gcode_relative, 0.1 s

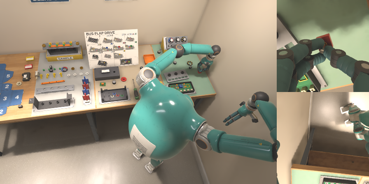R 290 -301 245, 0 0 -100, -93 36 0, 126, tips 0 -75 146, 12 74 147, -12 74 147. L 591 115 95, -5 8 -100, 49 -87 -10, 0, tips 0 8 145, 12 -6 147, -12 -2 145. Base. Camera -530 -185 1217, 43 35 -83, 72 -68 8

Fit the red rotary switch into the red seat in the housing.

T2 G91 G1 X-19.7 Y3.9 Z4.9 A0.2 B0.8 C0.3 S0.0
